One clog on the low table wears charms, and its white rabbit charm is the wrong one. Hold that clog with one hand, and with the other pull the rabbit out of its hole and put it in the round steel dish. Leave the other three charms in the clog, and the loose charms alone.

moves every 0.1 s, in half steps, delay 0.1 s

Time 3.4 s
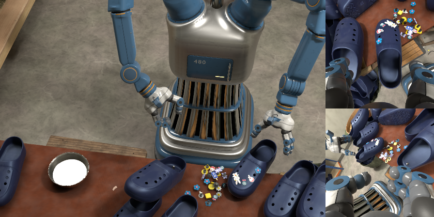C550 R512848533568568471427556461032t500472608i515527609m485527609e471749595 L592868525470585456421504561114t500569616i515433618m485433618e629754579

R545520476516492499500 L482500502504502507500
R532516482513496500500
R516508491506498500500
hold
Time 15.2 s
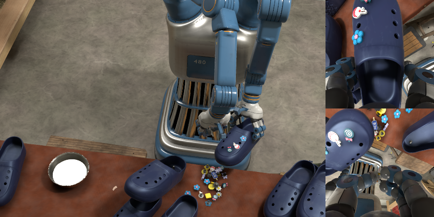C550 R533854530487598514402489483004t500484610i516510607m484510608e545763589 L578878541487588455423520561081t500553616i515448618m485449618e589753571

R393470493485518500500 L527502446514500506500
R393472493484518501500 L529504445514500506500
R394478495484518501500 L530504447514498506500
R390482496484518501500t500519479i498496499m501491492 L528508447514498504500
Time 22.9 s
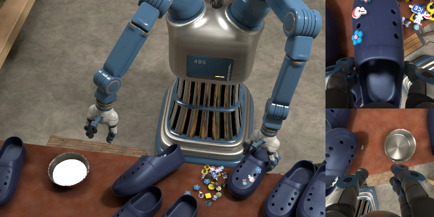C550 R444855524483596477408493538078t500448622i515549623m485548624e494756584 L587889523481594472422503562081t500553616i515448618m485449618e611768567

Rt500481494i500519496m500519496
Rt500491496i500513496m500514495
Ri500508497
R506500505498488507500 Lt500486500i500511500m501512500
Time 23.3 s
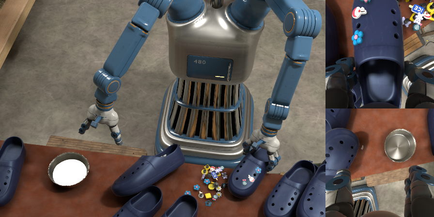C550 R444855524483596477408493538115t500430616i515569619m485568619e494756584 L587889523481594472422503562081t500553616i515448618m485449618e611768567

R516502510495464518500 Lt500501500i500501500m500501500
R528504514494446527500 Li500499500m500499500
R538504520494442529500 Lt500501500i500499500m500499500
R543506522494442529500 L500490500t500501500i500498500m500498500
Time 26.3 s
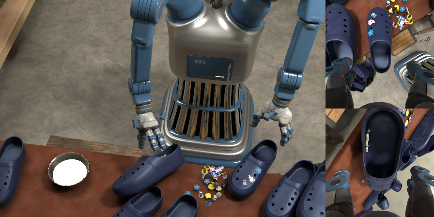C550 R487878525517569430548432445111t500432616i515566618m485566618e486766582 L594861531481594472422503562103t500564616i515438618m484438618e617741581

R511536461t500504500i500496500m500496500
R509530470t500504500m500496500
R506520479t500504500i500497500m500496500
R503508489t500504499i500497499m500496499
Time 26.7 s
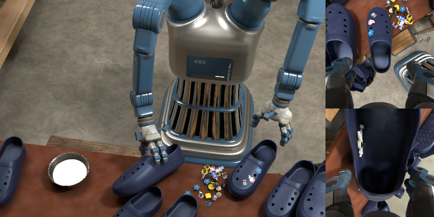C550 R489884518517569430548432444103t500436616i515562618m485562618e488774580 L594861531481594472422503562103t500564616i515438618m484438618e617741581

Rt500504499i500497499m500496499
Rt500502500i500497500m500496500
Rt500499500i500496500m500501500
Ri500495500
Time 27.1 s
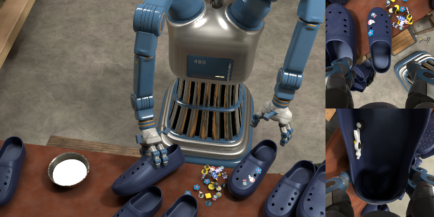C550 R490885517517569430548432444098t500439615i515559618m485559617e488774580 L594861531481594472422503562103t500564616i515438618m484438618e617741581

hold
Rt500502501i500501500m500499501
Rt500513502i500494501m500490501
Rt500523501i500486501m500482501
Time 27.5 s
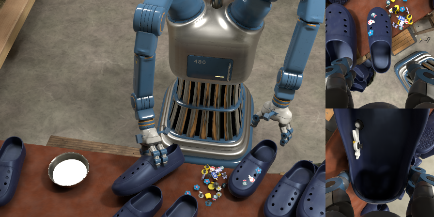C550 R489885517517569430548432444098t500438616i515557617m485560618e488774580 L594861531481594472422503562103t500564616i515438618m484438618e617741581

R500500500t500530499i500478500m500477500
Rt500528499
Rt500528498i500477499m500477499
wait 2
R489492505m500477500
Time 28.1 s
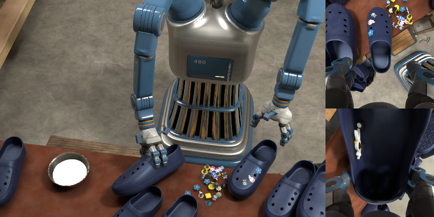C550 R489885517517569430548432444093t500442616i515556618m485558617e488774580 L594861531481594472422503562103t500564616i515438618m484438618e617741581

R478486511
R478484509509498508500
R485488505518494517500
R487488500522492523500
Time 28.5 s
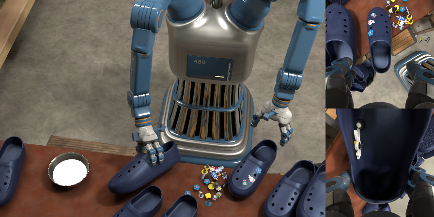C550 R485882519513577437555442440093t500442616i515556618m485558618e487770581 L594861531481594472422503562103t500564616i515438618m484438618e617741581

R482490502524494522500
R479490500523494520500
R479492500524492522500
R479492498522492523500
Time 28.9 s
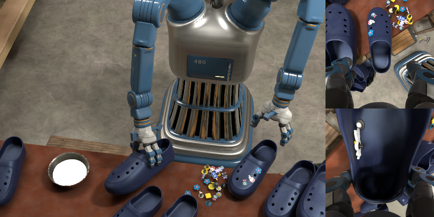C550 R481881519504587451565460435093t500442616i515556618m485558618e486766582 L594861531481594472422503562103t500564616i515438618m484438618e617741581

R480492496522494523500
R478494496522494523500
R477494494521494521500
R479494494523494520500
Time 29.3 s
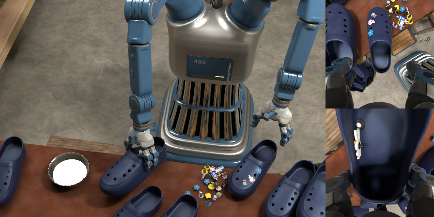C550 R476880517489594468574486434093t500442616i515556618m485558618e480768583 L594861531481594472422503562103t500564616i515438618m484438618e617741581

R480496496524492522500e489528497
R480498496524492522500e502530493
R479498494521494521500
R483496493521494521500
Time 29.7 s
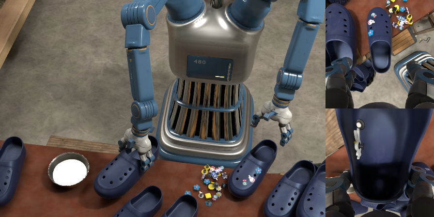C550 R471880516475596484578509438093t500442616i515556618m485558618e480774582 L594861531481594472422503562103t500564616i515438618m484438618e617741581

R482496495521494521500
R484498497518494517500
R489498497512496513500
R495498497506498506500
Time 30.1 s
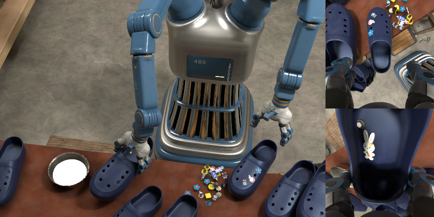C550 R468880515466594494578525442093t500442616i515556618m485558618e485781580 L594861531481594472422503562103t500564616i515438618m484438618e617741581

hold
hold
R500496500499500503500
hold
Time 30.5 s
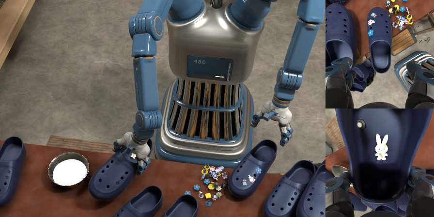C550 R468880515464593495578526443093t500442616i515556618m485558618e485782579 L594861531481594472422503562103t500564616i515438618m484438618e617741581

hold
R501508502493500492500
R501518502486500483500
R499522503485500479500
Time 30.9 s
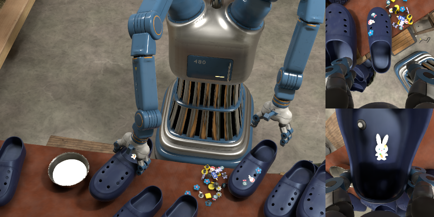C550 R468882515472595489579517442093t500442616i516556618m485558618e482781580 L594861531481594472422503562103t500564616i515438618m484438618e617741581

R498522501485500479500
R498520501486500483500t500527498i498477499m500476499
R500518500487500485500
R501514502
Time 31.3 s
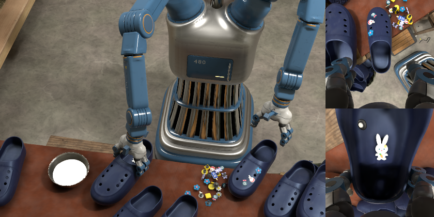C550 R468887515483597480581502441093t500442616i515556618m485558618e475782583 L594861531481594472422503562103t500564616i515438618m484438618e617741581

R499512503497500497500
R500508500
R501508502
hold
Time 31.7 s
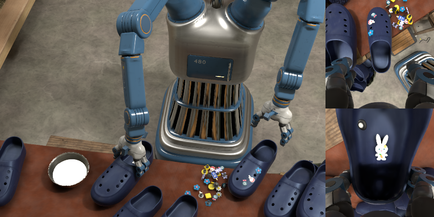C550 R468888515484596479581500441093t500441616i515556618m484558617e475783583 L594861531481594472422503562103t500564616i515438618m484438618e617741581

hold
R500510500t500514501i500488501m501488501
Rt500500501i500499500m500499500
R501508502t500499500i500501500m500501500
Rt500499500i500502500m500502500
Rt500499500i500502500m500502500
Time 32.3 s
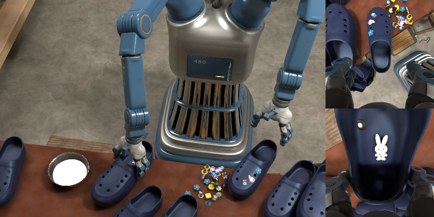C550 R468888515484597479581500441097t500439615i515557617m484559617e475783583 L594861531481594472422503562103t500564616i515438618m484438618e617741581

Rt500498500i500503500m500502500
Rt500494500i500507500m500506500
Rm500506500
Rt500497500i500504500m500503500
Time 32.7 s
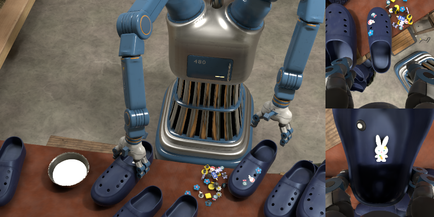C550 R468889515485597479581500441105t500435615i515562618m484563617e475783583 L594861531481594472422503562103t500564616i515438618m484438618e617741581

Rt500500501
hold
hold
R501488504
R504468507
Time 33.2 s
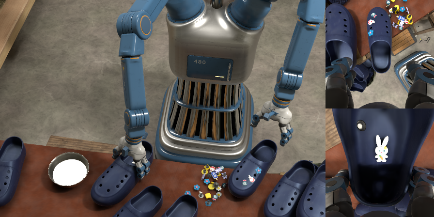C550 R468888516485597479581500441109t500434616i515565617m484565617e475782583 L594861531481594472422503562103t500564616i515438618m484438618e617741581

R509444510
R513426515
R511434515
R505468509
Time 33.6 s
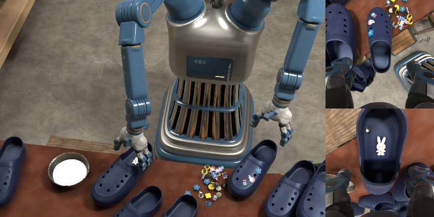C550 R470875518484596479581500441108t500434616i515565617m484565617e475769585 L594861531481594472422503562103t500564616i515438618m484438618e617741581

R501494502
hold
hold
R501500504501516497500t500505500i500494500m500494500
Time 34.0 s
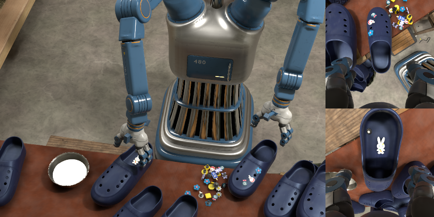C550 R471874518484597479581500441108t500434616i515565617m484565617e475768585 L594861531481594472422503562103t500564616i515438618m484438618e617741581

R501500504502530493500t500511500i500489500m500488500
R503500503500536494500t500511500i500488500m500488500
R504500505500536494500t500510499i500489500m500488500
R504500505502536493500t500510499i500488500m500488500
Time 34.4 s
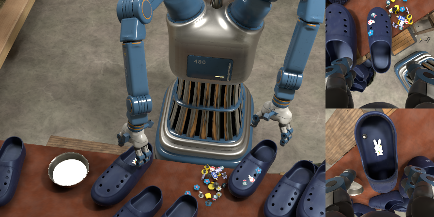C550 R471874519484597484563497423087t500444616i515554617m484554617e476769585 L594861531481594472422503562103t500564616i515438618m484438618e617741581

R504500505502536493500t500511500i500488500m500488500
R504500505500534494500t500512500i500488500m500488500
R504500505500534494500t500512500i500488500m500488500
R504502505500536494500t500504500i500499500m500499500
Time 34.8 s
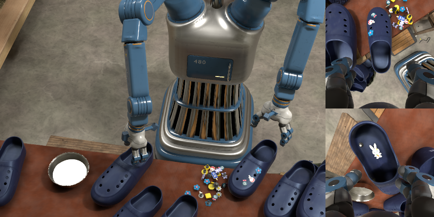C550 R472875520486598489537495407059t500458616i515540618m484539617e478769584 L594861531481594472422503562103t500564616i515438618m484438618e617741581

R504502505502536493500t500507499i500494499m500494499
R504500505502534493500t500502500i500498500m500498500
R504500505500534494500t500504499i500497499
R504500505500536494500t500512497i500490498m500490498
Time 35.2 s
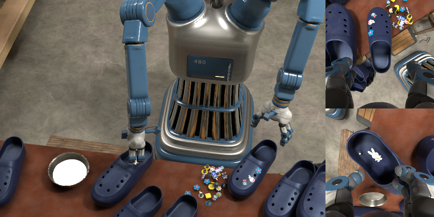C550 R473875521488599493514495401054t500461616i515537617m484537617e478770583 L594861531481594472422503562103t500564616i515438618m484438618e617741581

R504500505500536494500t500501500i500499500m500499500
R504500505502534493500t500507499i500494499m500494499
R504500505502534493500t500497502i500501501m500501501
R502500506500536494500t500498501
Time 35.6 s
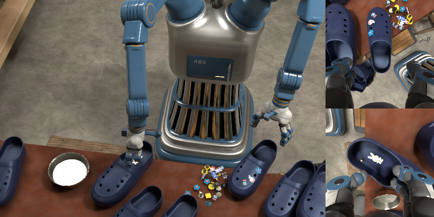C550 R473875522492600497487496401043t500467615i515533616m484533617e479771583 L594861531481594472422503562103t500564616i515438618m484438618e617741581

R502500506500536494500
R504500505502534493500
R504502505502534493500e494506502
R504502505500536494500
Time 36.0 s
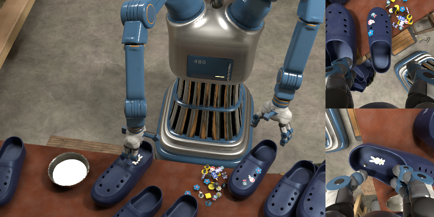C550 R474876523496600499461498408047t500465616i515534617m484534617e478772583 L594861531481594472422503562103t500564616i515438618m484438618e617741581

R504500505500534494500
R503500503501528496500
R501500502501520497500
R501500502501510497500
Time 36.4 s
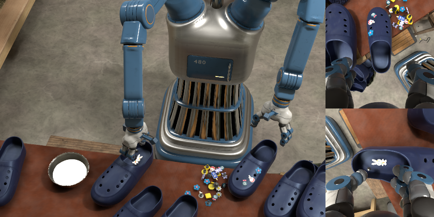C550 R475876524500600500442500419047t500464616i515534617m484534617e478772583 L594861531481594472422503562103t500564616i515438618m484438618e617741581

hold
hold
hold
R503516503497496503500
R506534505495494504500
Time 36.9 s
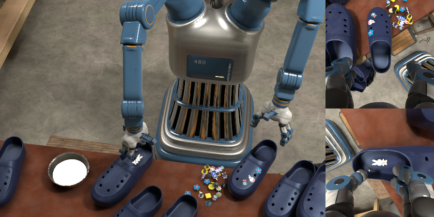C550 R475877524500600500441500419047t500464616i515534617m484534617e478772583 L594861531481594472422503562103t500564616i515438618m484438618e617741581

R505542503
R503542501
R500538500
R497530499
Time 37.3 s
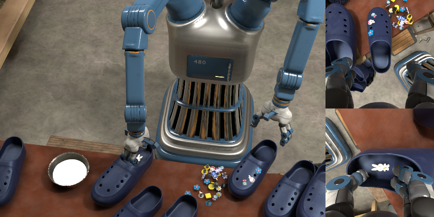C550 R475886524499600499443498418047t500464616i515534617m484534617e479779582 L594861531481594472422503562103t500564616i515438618m484438618e617741581

R497524499
R497520499
R497514499i501501500
R497516499t500499500i501502500m501501500
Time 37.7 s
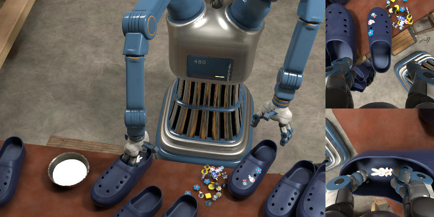C550 R475889524499600498443498418046t500465616i514533617m484534617e479783581 L594861531481594472422503562103t500564616i515438618m484438618e617741581

hold
Ri502503500
Ri502504500m500502500
Rm499502500
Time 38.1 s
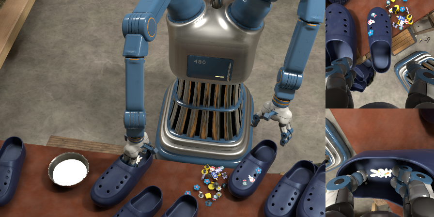C550 R475890524500600499443499418046t500465616i515533617m486534617e479784581 L594861531481594472422503562103t500564616i515438618m484438618e617742581

Rt500498500i501504500
Ri501505500
Rt500501500i501501500m499498500
Rt500503499i501498499m499497499
R500508500t500508498i500494499m499494499
Rt500511497i500492498m500492498
hold
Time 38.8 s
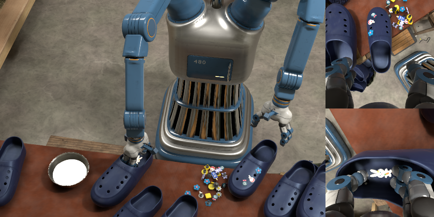C550 R475890523500600499443499418039t500469615i515530616m485531617e479784581 L594861531481594472422503562103t500564616i515438618m484438618e617742581

Rt500496502i500503501m500502501
R501502502t500492503i500505502
Rt500491503i500506502
R500502500t500493502i500503501
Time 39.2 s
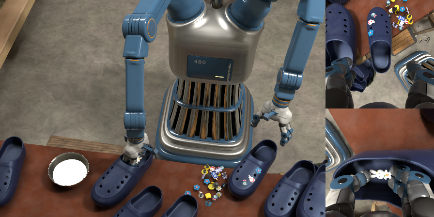C550 R475891524499600499443498418039t500469616i515530617m485530617e479784581 L594861531481594472422503562103t500564616i515438618m484438618e617741581

Rt500495501
Rt500495500
R500500500i500502500m500502500
R500500500500498500500
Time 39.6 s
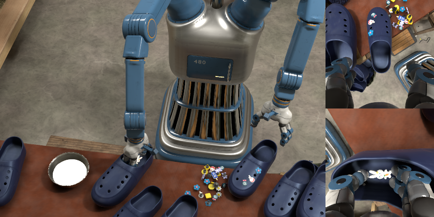C550 R475891523499600498443498418042t500466617i515531617m485531617e479784581 L594861531481594472422503562103t500564616i515438618m484438618e617741581

R502502499500494500500t500496500
R501504497498492501500i500503500
Rt500496500
R502504499i501504500m499503500
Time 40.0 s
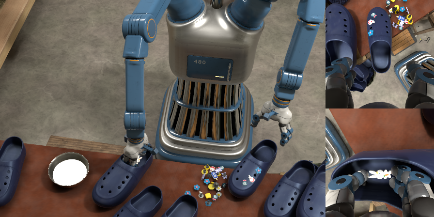C550 R475891523499600498446498416041t500466616i514530617m485531617e479785581 L594861531481594472422503562103t500564616i515438618m484438618e617741581

hold
Rt500496499
Rt500504499i501497500m500497500
Rt500505500i501496501m500496501
Ri501496500m500496500
Rt500504500i500495500m500495500
Rt500499500i500494500m500499500
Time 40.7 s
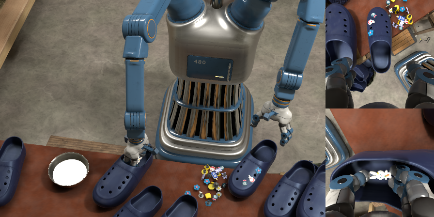C550 R475891523499600498446498416035t500470616i515527618m485528618e479785581 L594861531481594472422503562103t500564616i515438618m484438618e617742581

hold
Ri500494500
Ri500494500
Ri499493499
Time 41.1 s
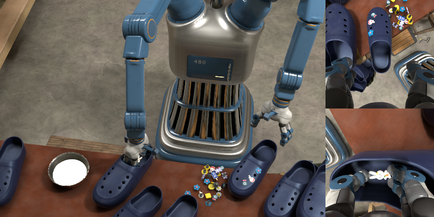C550 R475891523499600498446498416033t500469616i516522618m485527618e479785581 L594861531481594472422503562103t500564616i515438618m484438618e617741581

Ri499493499
Ri499493499
Ri499493499
Ri499492502
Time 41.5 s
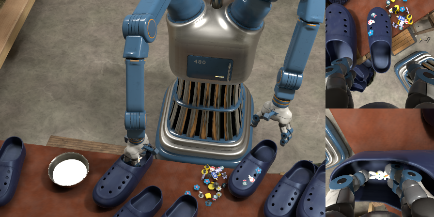C550 R475891523499600498446497416031t500469616i516518618m484527618e479785581 L594861531481594472422503562103t500564616i515438618m484438618e617741581

Ri499491502
Ri499490500
hold
Rt500502499i499497498m501497499
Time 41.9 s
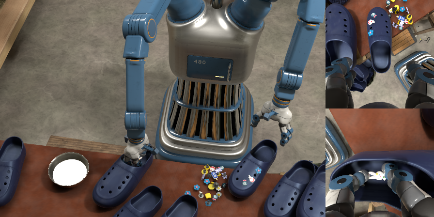C550 R475891523499600497446497416029t500468616i517511621m484527618e479785581 L594861531481594472422503562103t500564616i515438618m484438618e617741581

Rt500505498i498497497m501495498
Ri498500499
hold
Rt500504499i499504501m501495498
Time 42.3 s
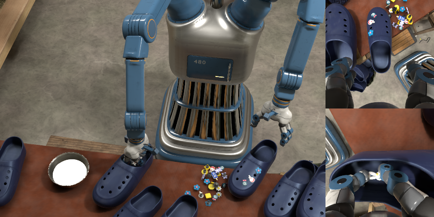C550 R475892523499600498446497416024t500470615i516506619m484527617e479785581 L594861531481594472422503562103t500564616i515438618m484438618e617741581

hold
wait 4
R500496500
R500492500
R501486502i500504502m501494499
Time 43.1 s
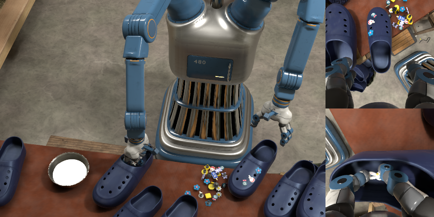C550 R475891523499600498446498416023t500471615i516506619m484526617e479784581 L594861531481594472422503562103t500564616i515438618m484438618e617742581

R501480502i499499500m501496500
R501472502
R501468502
R500468500
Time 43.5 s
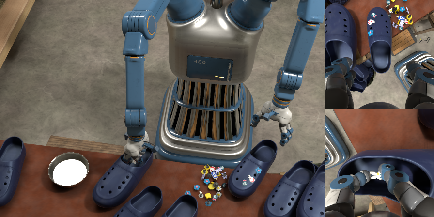C550 R475887523499600497446497416022t500471615i516507619m484526618e479779582 L594861531481594472422503562103t500564616i515438618m484438618e617741581

R501472502
R500478500
R500486500
hold
